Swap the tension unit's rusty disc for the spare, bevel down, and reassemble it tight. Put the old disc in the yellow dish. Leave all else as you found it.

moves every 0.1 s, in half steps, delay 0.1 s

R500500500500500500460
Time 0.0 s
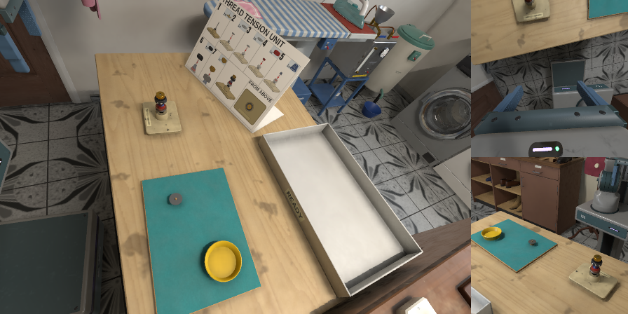C553 R417584355499600500527500404109e364507285

R513500507500518500460
R531502517500546500460
R551504528500576500460
R565508538500596500500
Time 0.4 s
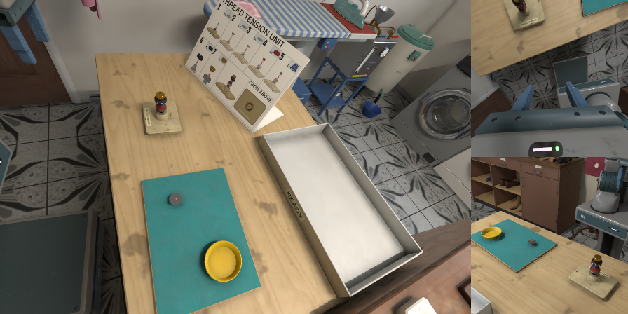C553 R422584358499600500499500400034e368507289

R575514542500608498500
R578522543500614498500
R581526541502618498500
R581532539502618498500
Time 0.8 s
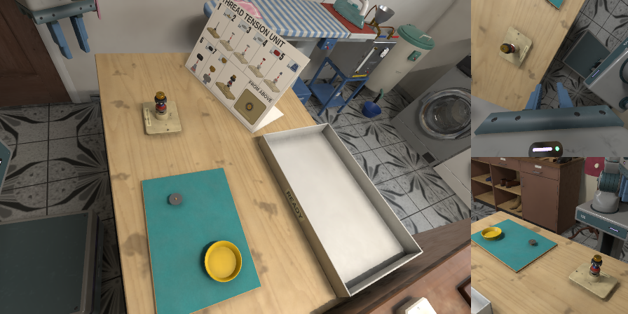C553 R437588366500600500429500429030e381510300

R581538539502616500500
R582544537500616500500
R584550536500618498500
R584556536500618498500
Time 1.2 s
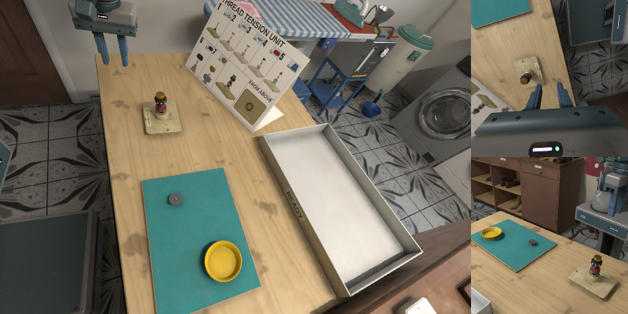C553 R456598375500600500401500513030e393517312

R577558532500608498500
R569554528500594498500
R559550522502582498500e522544567
R547544517502568500500e495546585
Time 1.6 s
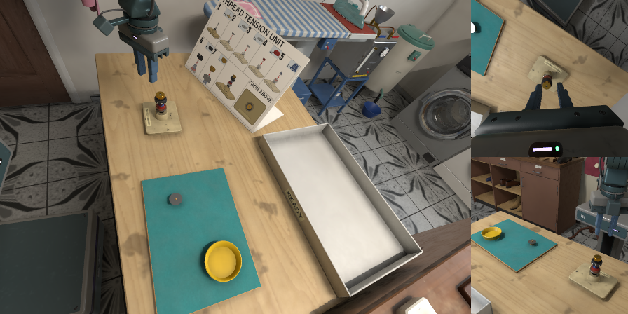C553 R468608379499600500424500566030e402526325

R538536515502554500500e474550597
R524518512500532498500e476538570
Re487518532
hold
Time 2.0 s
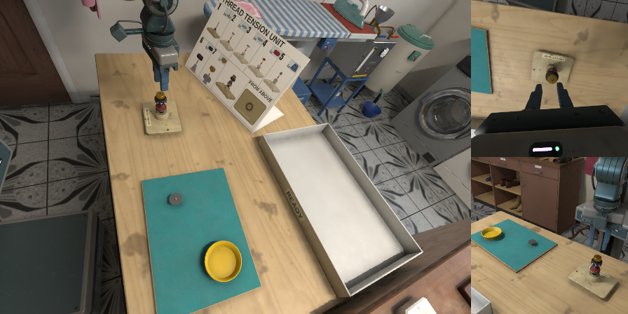C553 R473613382500600500444500583030e398534339

hold
hold
hold
hold
R494526507
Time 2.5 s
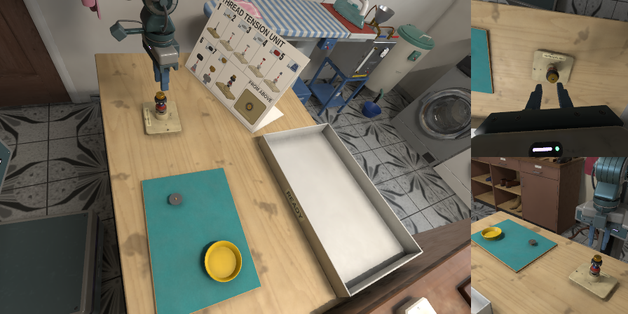C553 R473613382500600500443500582030e398533339

R491552512
R491562512e496522526
R497550505e494522527
R500528500e494516519
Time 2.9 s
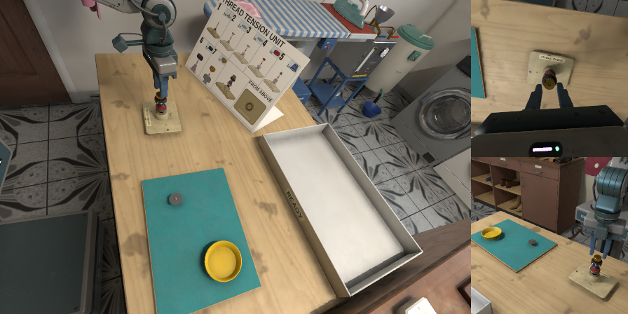C553 R472623384500600500443500582030e398537343

hold
hold
hold
R500500500
R500504500
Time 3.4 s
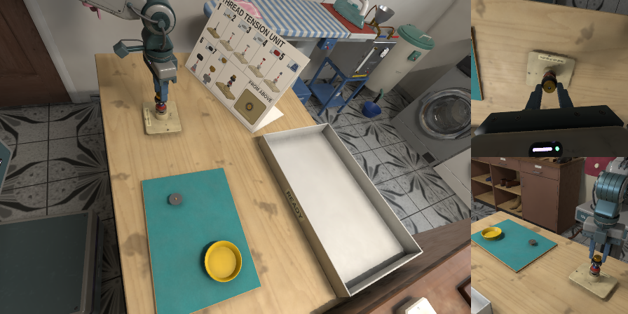C553 R472625383500600500443500582030e397538344

R500508500
R500510500
R500510500
R500510500
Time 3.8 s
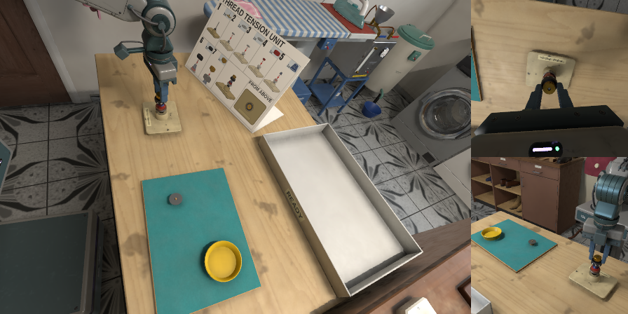C553 R472626383500600500443500582030e398538344

R500500500
hold
hold
hold
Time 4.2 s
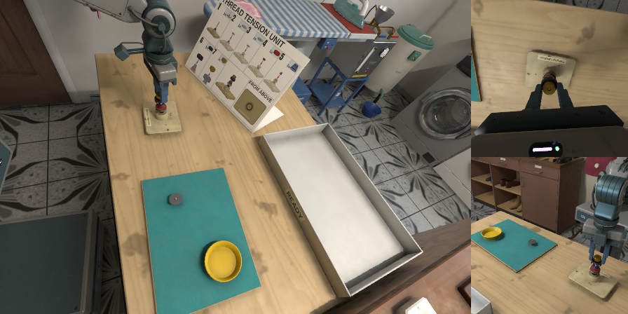C553 R472626384500600500443500582030e398538344

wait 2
R498498498
R497498497
R497498497
hold
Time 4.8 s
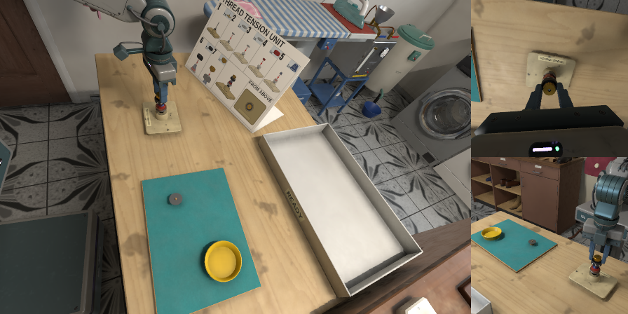C553 R471626383500600500443500582030e397538344

hold
R500500498500502500483
hold
hold
hold
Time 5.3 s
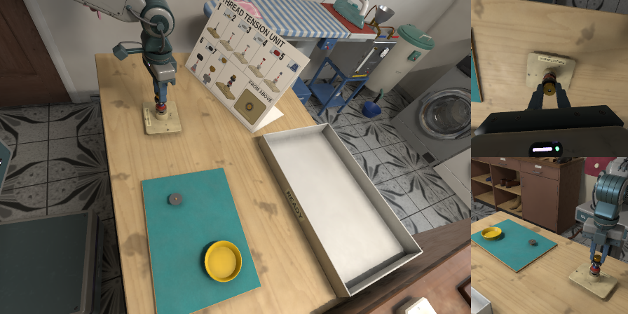C553 R472626383500600500444500583024e397538344

R500500500500492500500
R500500500500452500500
R500500500500406500500
R500500500500380500500
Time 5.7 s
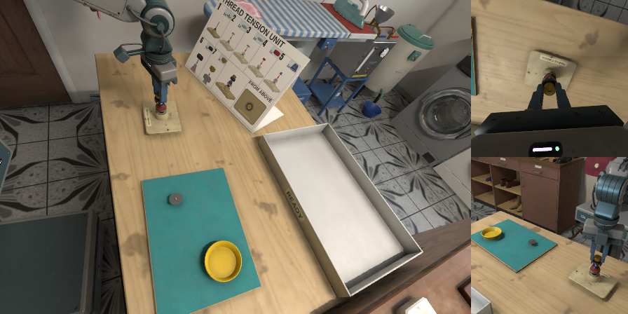C553 R472626383500600500421500562024e399537342

R500500500500374500500
R500500500500374500500
R500500500500374500500
R500500500498374500500
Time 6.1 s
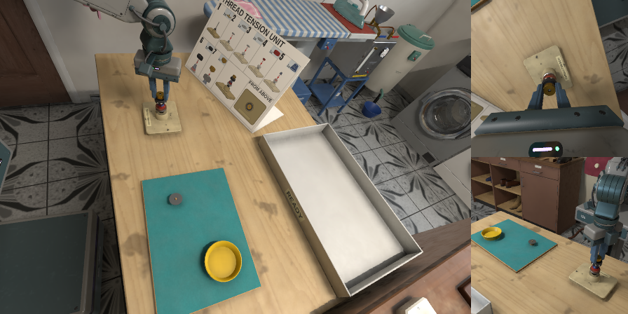C553 R472626383500600500405500469024e403535337

R500500500498374500500
R500500500500374500500
R500500500500374500500
R500500500500374500500
